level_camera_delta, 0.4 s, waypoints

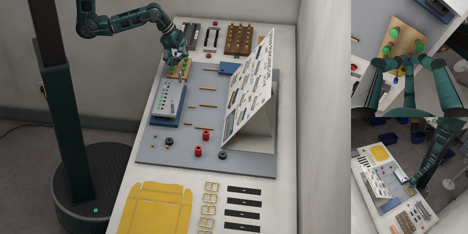R -31 1285 1738, 0 100 0, -99 0 17, 7, tips 0 -12 151, 10 6 151, -10 6 152. Base. Camera 1358, -1 68 73, 100 2 0

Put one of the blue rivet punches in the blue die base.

R500476500500500499493t500510495i487492492m513492492 B500500499
